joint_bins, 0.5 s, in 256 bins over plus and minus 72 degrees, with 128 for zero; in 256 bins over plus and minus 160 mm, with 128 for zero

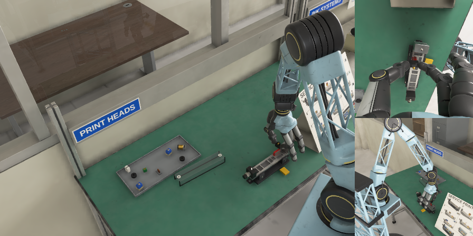R joints 7 22 -37 136 23 30 130, 387 -275 109, -4 0 -100, -98 21 4, 20, tips 0 -23 176, 30 95 176, 0 20 178, -30 98 175. Torso joints 478. Base. Camera 52 789 1279, 47 -56 -68, -81 -57 -8

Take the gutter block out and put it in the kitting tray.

116 125 145 127 131 108 115 9 128 128 128 128 128 128 128 128 128 128 128 128 128 128 128 128
